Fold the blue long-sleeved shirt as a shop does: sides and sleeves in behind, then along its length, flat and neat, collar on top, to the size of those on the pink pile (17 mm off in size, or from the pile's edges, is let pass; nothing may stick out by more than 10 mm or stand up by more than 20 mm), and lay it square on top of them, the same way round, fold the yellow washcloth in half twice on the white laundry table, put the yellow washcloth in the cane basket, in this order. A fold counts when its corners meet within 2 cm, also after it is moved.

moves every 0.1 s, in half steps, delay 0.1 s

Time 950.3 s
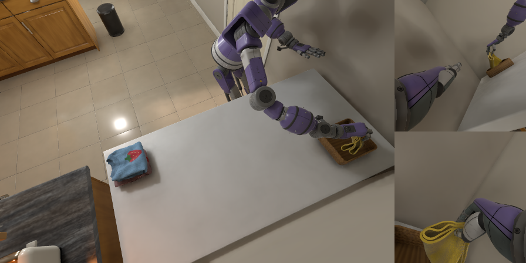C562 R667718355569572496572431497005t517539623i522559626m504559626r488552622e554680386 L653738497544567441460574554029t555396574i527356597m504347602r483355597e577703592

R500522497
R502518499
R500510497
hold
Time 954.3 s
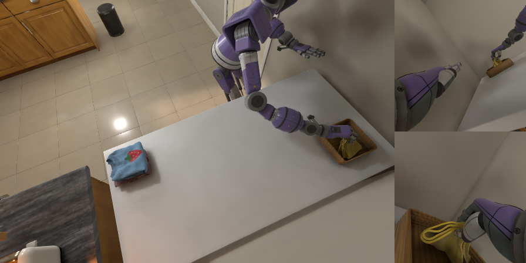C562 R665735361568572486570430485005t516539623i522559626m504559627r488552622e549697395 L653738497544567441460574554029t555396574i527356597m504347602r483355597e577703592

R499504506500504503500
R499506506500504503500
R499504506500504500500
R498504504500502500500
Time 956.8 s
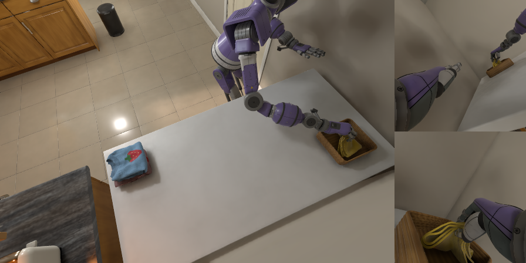C562 R667736363564574479567433469005t515539623i523559626m504559627r488552622e550705403 L653738497544567441460574554029t555396574i527356597m504347602r483355597e577703592

R502500503
R501500504502504499500
R500500503502506499500
R500502503503506500500
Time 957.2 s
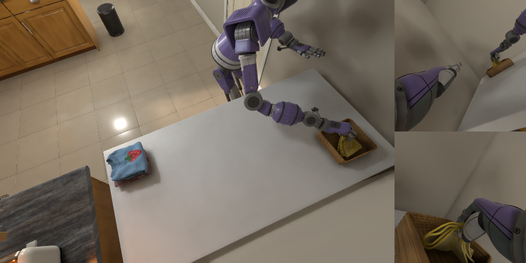C562 R667736364563574477566433466005t515539623i523559626m504559627r488552622e550708406 L653738497544567441460574554029t555396574i527356597m504347602r483355597e577703592

R501500502503506500500
R501500502503506500500
R500500503502506499500
R501500504502506499500
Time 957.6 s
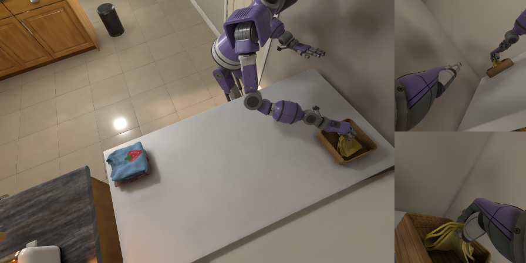C562 R667736364563574476564434462005t515539623i523559626m504559627r488552622e551710408 L653738497544567441460574554029t555396574i527356597m504347602r483355597e577703592

R500502503501506502500
hold
hold
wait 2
R500500503502502499500
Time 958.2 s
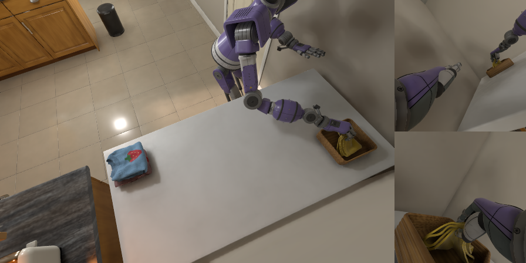C562 R667736365561575475564434459005t515539623i523559626m504559627r488552622e551711410 L653738497545567441460574554029t555396574i527356597m504347602r483355597e577703592

R499500506502504499500
R499500506502506499500
R500502503503506500500
R500502503503506500500
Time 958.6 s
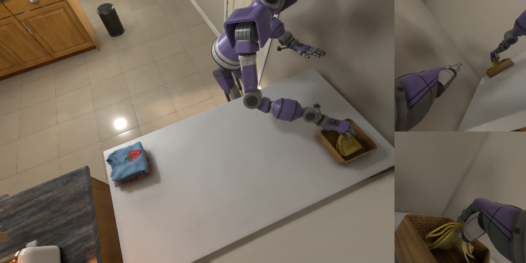C562 R666737366561575474562435456005t515539623i523559626m504559627r488552622e552713413 L653738497544567441460574554029t555396574i527356597m504347602r483355597e577703592

R500502503
R498504504501502502500e498498497
R495504504501502504500e494494492
R494504505502500506500e494496492
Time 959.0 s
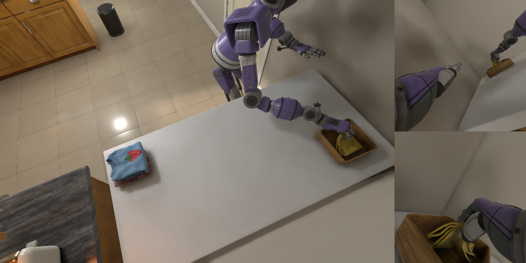C562 R666737366559576473562436454005t515539623i523559626m504559627r488552622e551713413 L653738497545567441460574554029t555396574i527356597m504347602r483355597e577703592

R492508506502500506500e492498493
R491510504499500506500e491498494
R491508504499498506500e491496494
R492506503501498504500
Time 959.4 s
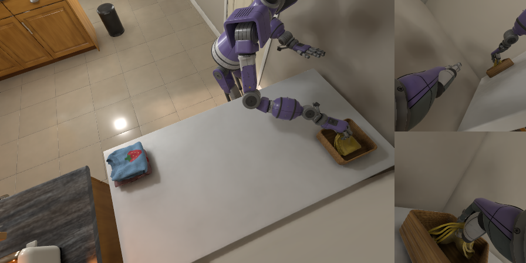C562 R664739368556579474565439454005t515539624i522558626m504559627r488552622e549712412 L653738497545567441460574554029t555396574i527356597m504347602r483355597e577703592

R491506502501498504500
R491506502501496504500
R494504502500496503500
R496504501498496504500
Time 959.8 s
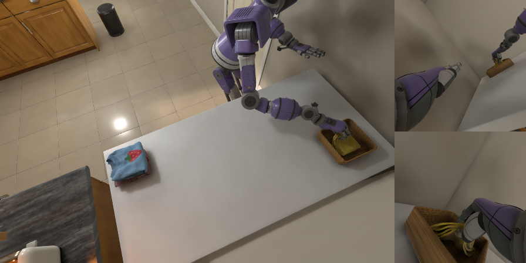C562 R662741368554580475568441456005t515539624i522558626m504559626r488552622e548711410 L653738497544567441460574554029t555396574i527356597m504347602r483355597e577703592

R494504499498496504500
R494502499500496503500
R494502502500496503500
R496502501500496503500
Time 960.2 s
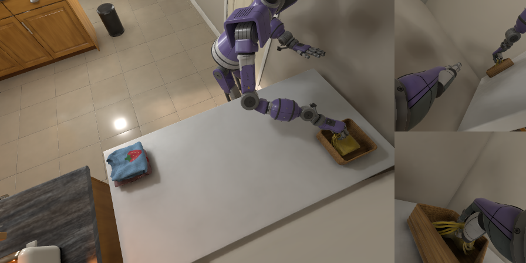C562 R661741368553581476570442458005t515539624i522558626m504559626r488552622e546710408 L653738497544567441460574554029t555396574i527356597m504347602r483355597e577703592

R496502501500496503500
R494502499
R494500499500498503500
R497500500500496503500
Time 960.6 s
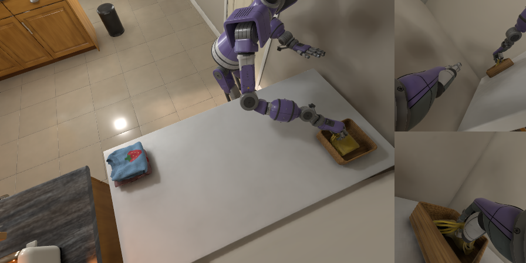C562 R660742368552582477572444460005t515539624i522558626m504559626r488552622e545708406 L653738497544567441460574554029t555396574i527356597m504347602r483355597e577703592

R497500500
R497502500498498501500
hold
hold
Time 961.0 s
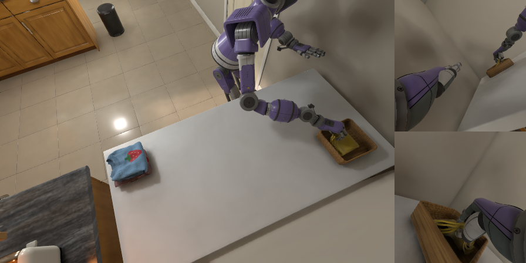C562 R659742368552583477573444462005t515539624i522558626m504559626r488552622e544707405 L653738497544567441460574554029t555396574i527356597m504347602r483355597e577703592

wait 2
R502498499t503524489i498483493m500490495
R503498498t501513495i498490496m500494497r500503500
R505496496t500500499i498498499m500499499r500507500
R506496498t500496501i498501500m500500499r500508500
R503496498t500493501i499504500m500503499r500508500
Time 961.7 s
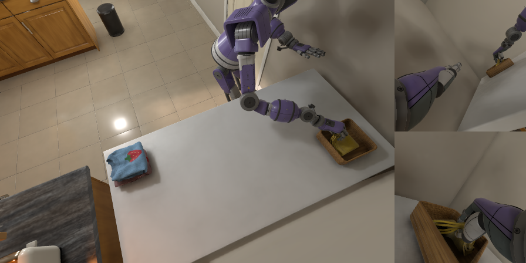C562 R660741368552583477573444462009t515536624i521559626m504560626r488558622e545707404 L653738497545567441460574554029t555396574i527356597m504347602r483355597e577703592

R503496498i500502499m500502499r500504500
R505496496t501492500i500506499m500506499r500506500
R506498498t501497500i500502500m500502500r500502500
R504498499t500495499i500506500m500505500r500506500
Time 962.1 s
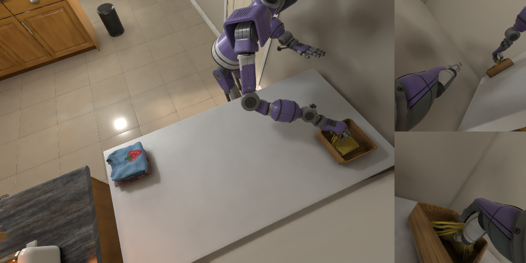C562 R661740367551583477573444462020t515528625i521564625m504564625r488563622e546706404 L653738497545567441460574554029t555396574i527356597m504347602r483355597e577703592

R504496499t500499499i500502500r500503500
R503496498t500496500i500505500m500506500r500506500
R505496496t500498500i500502500m500503500r500503500
R505496496t500495500i500506500m500505500r500506500
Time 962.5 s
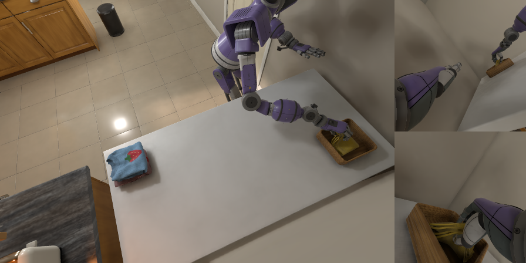C562 R662740367551583477573444462029t515525624i521568625m504569625r488569622e547706403 L653738497545567441460574554029t555396574i527356597m504347602r483355597e577703592

R504496499t500496500
R501498504
R499500508
R497500512
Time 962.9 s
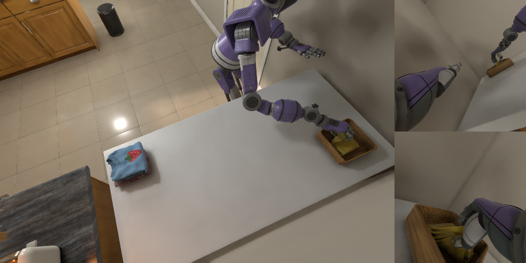C562 R663739367551583477573444462037t515521624i521573625m504573625r488573622e547706403 L653738497545567441460574554029t555396574i527356597m504347602r483355597e577703592

R497500515
R497500515
R497498515
R497496515
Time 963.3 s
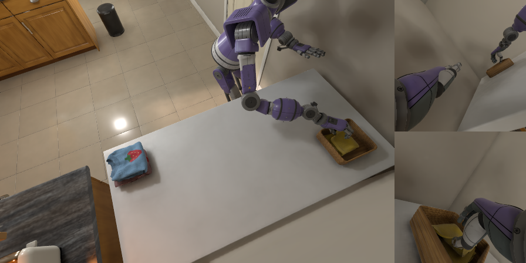C562 R662739370551583477573444462037t515521624i521573625m504573625r488574622e546707405 L653738497544567441460574554029t555396574i527356597m504347602r483355597e577703592

R498496517
R499494516
R499492516
R500488513
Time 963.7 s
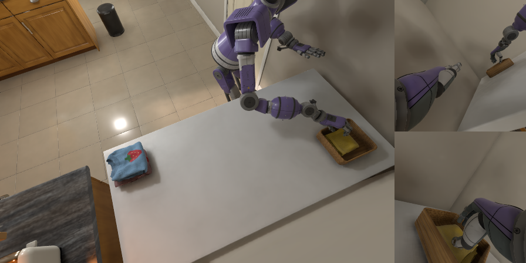C562 R662738374552583477573444462037t515521624i521573625m504573625r488574622e545708406 L653738497544567441460574554029t555396574i527356597m504347602r483355597e577703592

R501484512
R502480509
R502476506
R504472502
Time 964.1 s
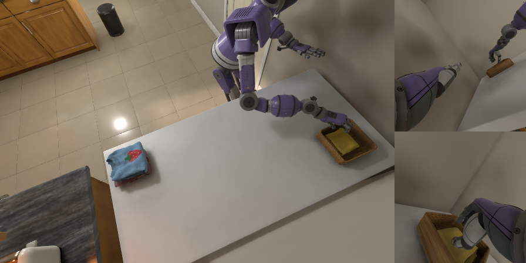C562 R662734376552583477573444462037t515521624i521573625m504573625r488574622e544708405 L653738497545567441460574554029t555396574i527356597m504347602r483355597e577703592

R504470499501500502500t500498500i500502500m500502500r500502500
R504474495503498508500
R503478490504498512500t500497500i500502500m500503500r500502500
R502484486505498516500t500497500i500502500m500503500r500503500
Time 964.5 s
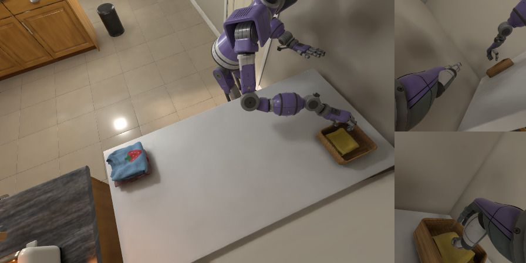C562 R662728375547585479576448461041t515519624i521575625m504575625r488575622e546703401 L653738497545567441460574554029t555396574i527356597m504347602r483355597e577703592

R502482483506496518500t500497500i500502500
R503482480507496520500t500496500i500504500m500504500r500504500
R504482479507496520500t500498500i500503500m500502500r500502500e523452465
R505486476509496521500t500496500i500504500m500504500r500504500
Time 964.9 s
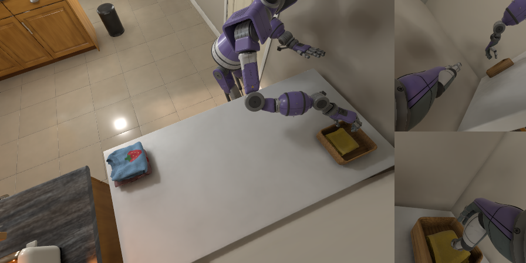C562 R663725372537592484583460461048t515516624i521578625m504578625r488579622e550694393 L653738497545567441460574554029t555396574i527356597m504347602r483355597e577703592

R503486475509498521500t500498500i500502500m500502500r500502500
R505486474509498521500t500496500i500503500m500504500r500504500
R505488474509498521500m500502500r500502500
R504488472507498520500t500496500i500504500m500503500r500503500
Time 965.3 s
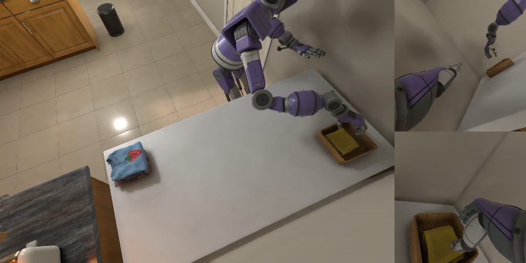C562 R663722366520598491589479461055t515512624i521582625m504582625r488583622e557686389 L653738497545567441460574554029t555396574i527356597m504347602r483355597e577703593

R505490471508498517500t500498500i500502500
R507494472508500517500t500497500i500503500m500503500r500503500
R505494476507500515500
R503496488
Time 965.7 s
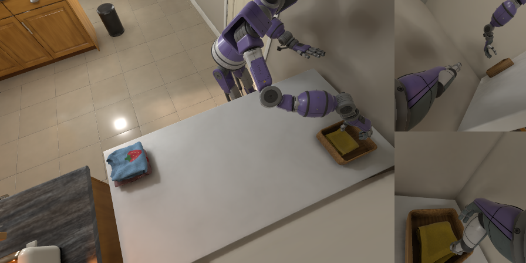C562 R663720360508600496591491461061t514509624i521585625m504585625r488585622e566680389 L653738497545567441460574554029t555396574i527356597m504347602r483355597e577703593

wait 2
R500500500500500500500
hold
Rt501500500
Rt516508501i500510499m500504501r500501500
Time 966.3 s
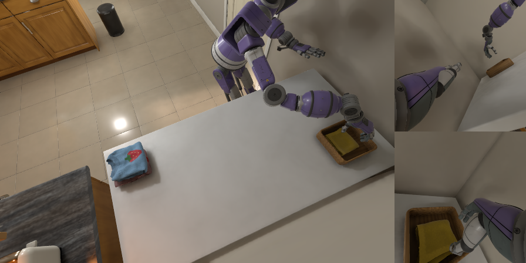C562 R663720359506600497592493461062t514508624i521585625m504585625r488586622e566680389 L653738497544567441460574554029t555396574i527356597m504347602r483355597e577703593

Rt542529495i502528494m500519501r499511500
Rt554553479i504545482m500543495r498529496
Rt539570461i505542478m501552485r496547484
Rt500572453m501541481r496543479
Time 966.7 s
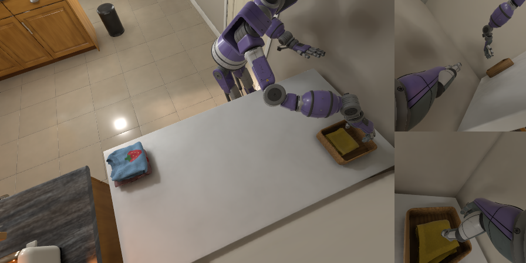C562 R664720359506600497592493461060t565544614i524621615m503616625r486606621e566680389 L653738497544567441460574554029t555396574i527356597m504347602r483355597e577703593

Rt484548466i502511491m501521486r497525484
Rt485522484i501507493m500510491r499510491
Rt495501501i497494506m500499501r499505496
Rt499486510i491465523m499460518r500481513
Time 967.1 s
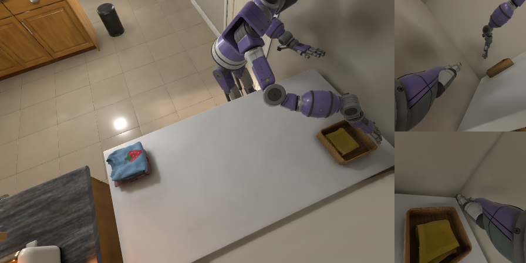C562 R664720359506600497592493461027t559602574i527641600m504648607r483641602e566680389 L653738497544567441460574554029t555396574i527356597m504347602r483355597e577703593

Rt490471514i491430528m500412505r504428515
Rt478460509i495421516m502406468r507402482
Rt469457497i499442502m503439450r507425452
Rt476469493i500471496m502480462r504468454
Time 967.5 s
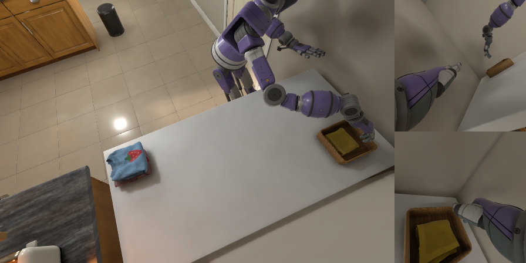C562 R664720359506600497592493461000t542570588i517567629m505552599r488554604e566680389 L653738497544567441460574554029t555396574i527356597m504347602r483355597e577703593

hold
Rt493496496r500499493
Rt497499499i500497499r500500496
R495500504502504503500t497498499
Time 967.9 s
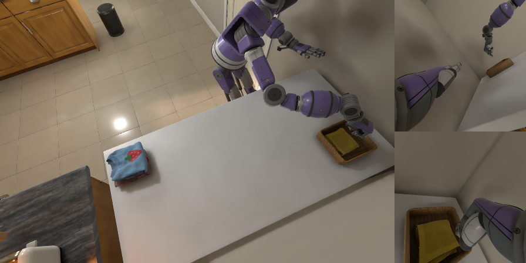C562 R664720359506600497592493461000t523546581i517550625m506544575r490540568e566680389 L653738497544567441460574554029t555396574i527356597m504347602r483355597e577703593

R492500506505508506500t498498499
R490504510504512509500i500499500r500500499
R490508513506514511500
R488514514510518513500
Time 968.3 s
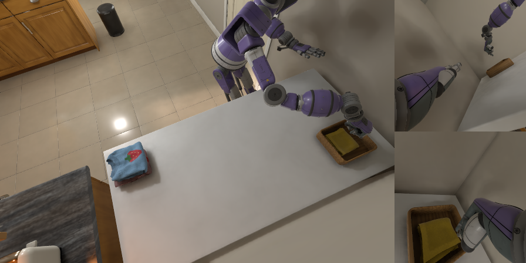C562 R661721361501600500589499454000t521544580i517549625m506544575r490540566e567680389 L653738497545567441460574554029t555396574i527356597m504347602r483355597e577703593

R487518515510518513500
R487524515509520516500
R487530515509520516500
R488534514509520516500
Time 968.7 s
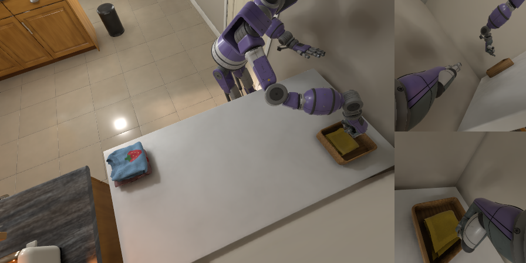C562 R658725365491599508581512442000t521544580i517547624m506544575r490540566e570681391 L653738497545567441460574554029t555396574i527356597m504347602r483355597e577703593

R487540512512522516500
R490540513511520514500
R491540512507516512500
R493544510503510508500
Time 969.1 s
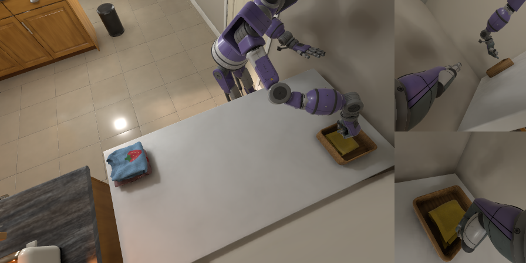C562 R655733368482597518569525432000t521544580i517547624m506544575r490540566e574683394 L653738497545567441460574554029t555396574i527356597m504347602r483355597e577703593

R493550508502504503500
R495548506
R496542505
R498524504
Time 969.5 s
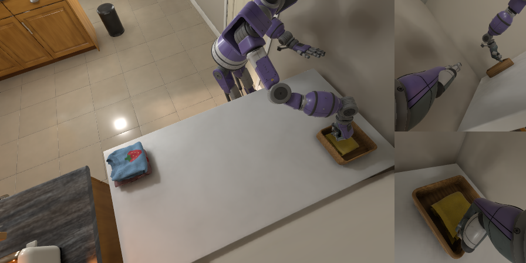C562 R654744370481596520566528431000t521544580i517547624m506544575r490540566e574686396 L653738497544567441460574554029t555396574i527356597m504347602r483355597e577703593

hold
hold
hold
hold
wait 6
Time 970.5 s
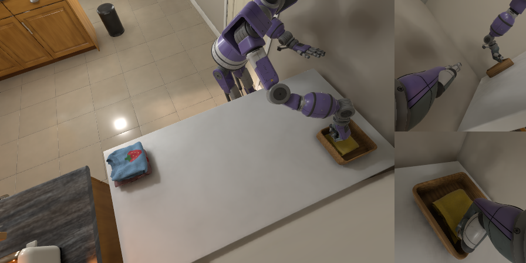C562 R654746370481596520566528431000t521544580i517547624m506544575r490540566e574687397 L653738497544567441460574554029t555396574i527356597m504347602r483355597e577703593

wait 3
R502502499
R502504499
R502506499
R502506499
R500506500
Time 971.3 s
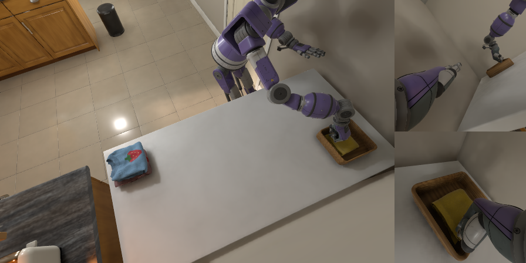C562 R654747370481596520567528431000t521544580i517547624m506544575r490540566e575687397 L653738497544567441460574554029t555396574i527356597m504347602r483355597e577703593

R500506500
R500506500
R500504500
hold
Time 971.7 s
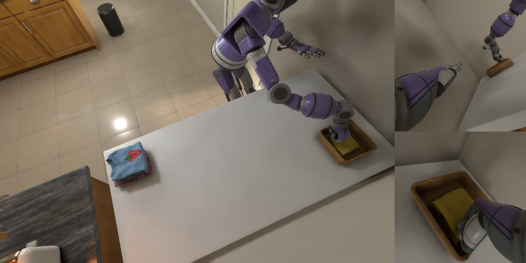C562 R654748370481596520566528431000t521544580i517547624m506544575r490540566e575687397 L653738497544567441460574554029t555396574i527356597m504347602r483355597e577703593

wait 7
R500502500499500498500
R500504500
R500504500
hold
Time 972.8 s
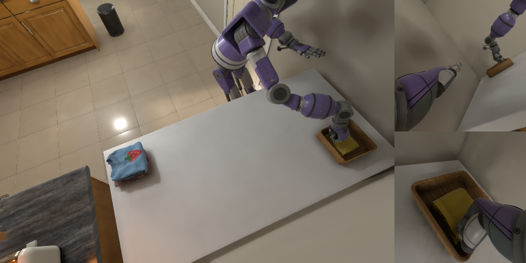C562 R654748370481596520567527431000t521544580i517547624m506544575r490540566e574688397 L653738497545567441460574554029t555396574i527356597m504347602r483355597e577703593

R500502500
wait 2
R498500501
hold
Ri500502501
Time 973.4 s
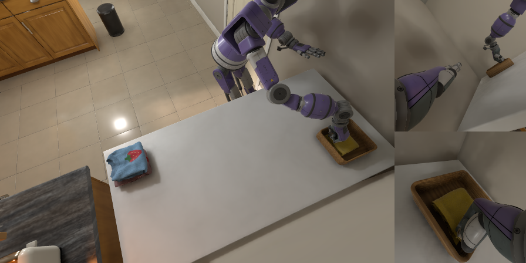C562 R654749370481596520567527431000t521544580i517547624m506544575r490540566e574688397 L653738497544567441460574554029t555396574i527356597m504347602r483355597e577703593

R497502500
hold
R496500501
hold
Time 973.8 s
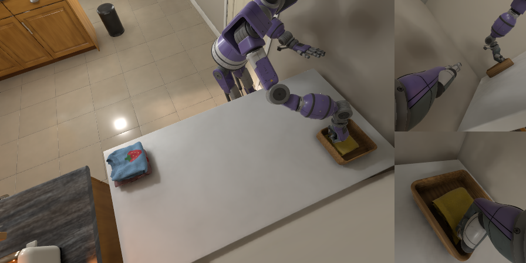C562 R653749370481596520567527431000t521544580i517548625m506544575r490540566e573688397 L653738497544567441460574554029t555396574i527356597m504347602r483355597e577703593

R496500501
R496500501i499500500
R496502501
R494502499
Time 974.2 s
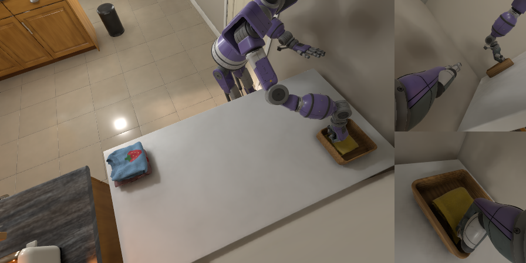C562 R653749370481596520567527431000t521544580i517549625m506544575r490540566e572689397 L653738497544567441460574554029t555396574i527356597m504347602r483355597e577703593

R494500499
R496500501i500499500
R498500501
hold
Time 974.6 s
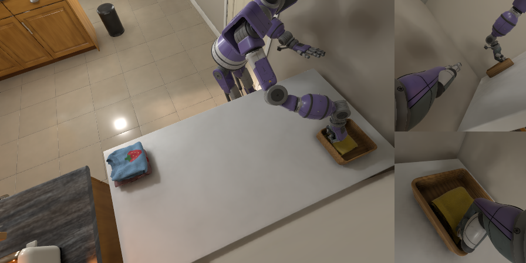C562 R652749370481596520567527431000t521544580i517548625m506544575r490540566e571689396 L653738497544567441460574554029t555396574i527356597m504347602r483355597e577703593

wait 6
R498500501
R496500501e495494494
hold
R496500501
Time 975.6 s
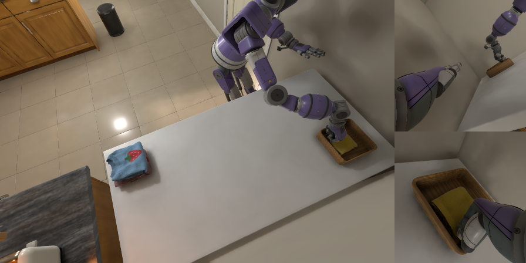C562 R651749370481596520567527431000t521544580i517548625m506544575r490540566e571688396 L653738497545567441460574554029t555396574i527356597m504347602r483355597e577703593

R496502501
R494500499
R496500501
R496500501
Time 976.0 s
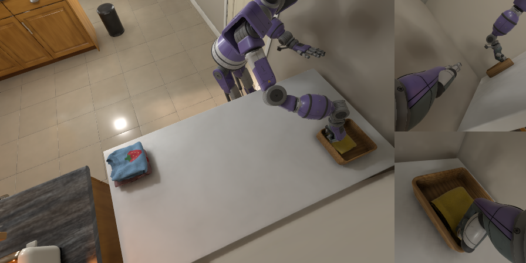C562 R650749371481596520567527431000t521544580i517548625m506544575r490540566e570688395 L653738497544567441460574554029t555396574i527356597m504347602r483355597e577703592

R496500501
R496500501
R496502501
R496502501
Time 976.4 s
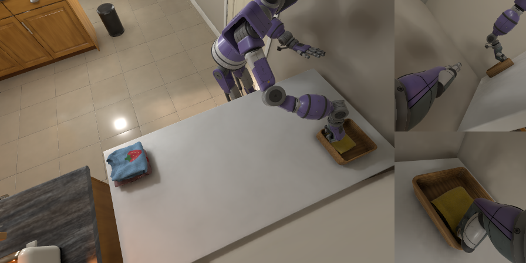C562 R649749371481596520567527431000t521544580i517548625m506544575r490540566e569688395 L653738497544567441460574554029t555396574i527356597m504347602r483355597e577703592

R496500501
R496500501
R496500501
R496500501
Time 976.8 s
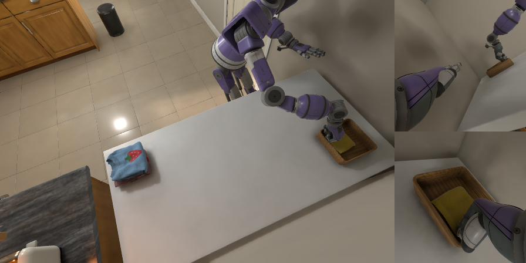C562 R648749371481596520567527431000t521544580i517548625m506544575r490540566e568689395 L653738497544567441460574554029t555396574i527356597m504347602r483355597e577703592

R496500501
R496502501
hold
Ri500500499
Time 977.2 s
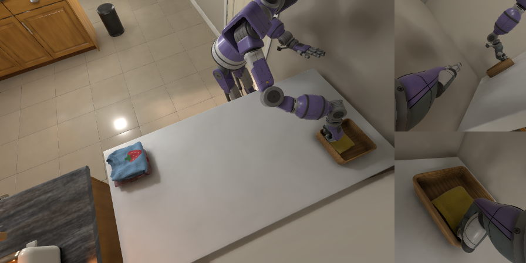C562 R648749371481596520567527431000t521544580i517548625m506544575r490540566e567689394 L653738497544567441460574554029t555396574i527356597m504347602r483355597e577703592

hold
Ri500500499
Ri500499500
hold
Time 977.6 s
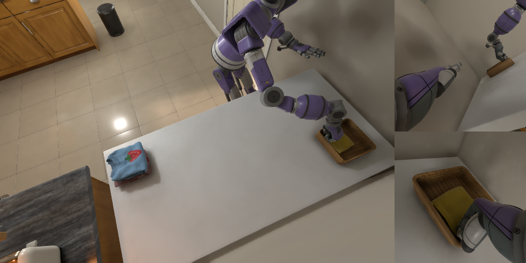C562 R648749371481596520567527431000t521544580i517547623m506544575r490540566e567689394 L653738497544567441460574554029t555396574i527356597m504347602r483355597e577703592

Ri500496499
Ri501494498
Ri501494498
Ri501496498
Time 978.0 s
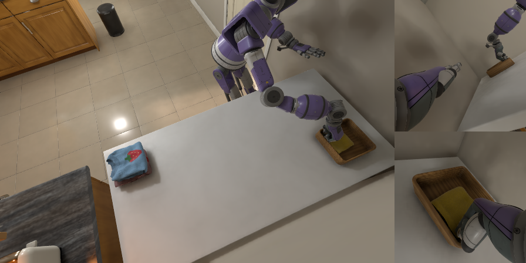C562 R648749371481596520567527431000t521544580i518542622m506544575r490540566e567689394 L653738497544567441460574554029t555396574i527356597m504347602r483355597e577703592

Ri500502501
R500496500i499506502
R500488500501500502500
R502482499i499504502
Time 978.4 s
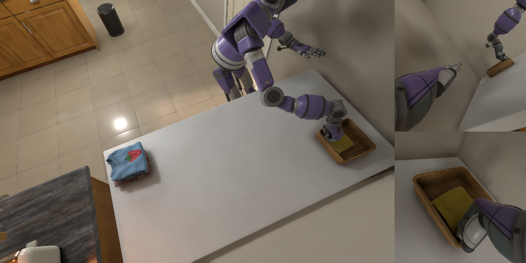C562 R648747371481596520567528431000t521544580i518546624m506544575r490540566e567688394 L653738497545567441460574554029t555396574i527356597m504347602r483355597e577703592

R502480499i500500501
R502478499i500499500
R503478498i500501500
R504478495i500501500
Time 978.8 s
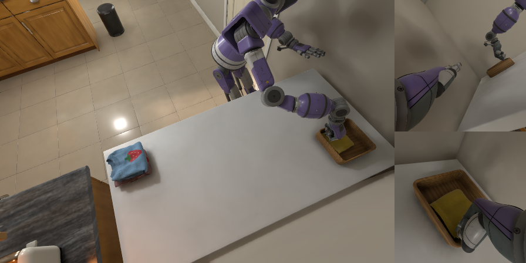C562 R648743371481596520567528431000t521544580i518546624m506544575r490540566e567687393 L653738497545567441460574554029t555396574i527356597m504347602r483355597e577703592

R506476491
R508476487
R508478484
R509480483i499502501
